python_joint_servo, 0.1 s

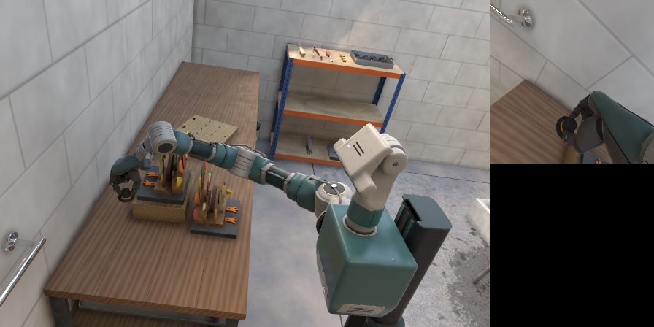R joints 78 45 -52 85 55 -87 33, 665 -251 229, 1 0 -100, 100 -8 1, 11, tips 15 29 124, 16 65 125, 7 45 63, -10 42 56, -22 42 51. Torso joints 640. Base. Camera 413 659 960, -8 -84 -54, -99 2 13
arm.servo_j([1.361, 0.793, -0.913, 1.485, 0.968, -1.519, 0.577])
arm.gripper.move(0.011)
arm.move_thumb(0.015, 0.029, 0.124)
arm.move_index(0.016, 0.065, 0.125)
arm.move_middle(0.007, 0.045, 0.063)
arm.move_ring(-0.010, 0.042, 0.056)
arm.move_little(-0.022, 0.042, 0.051)
torso.move(0.640)
base.move(0.000, 0.000, 0.000)

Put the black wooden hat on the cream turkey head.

arm.servo_j([1.404, 0.903, -0.894, 1.605, 1.054, -1.602, 0.586])
arm.gripper.move(0.000)
arm.move_thumb(0.016, 0.042, 0.120)
arm.move_index(0.017, 0.052, 0.121)
arm.move_ring(-0.011, 0.042, 0.057)
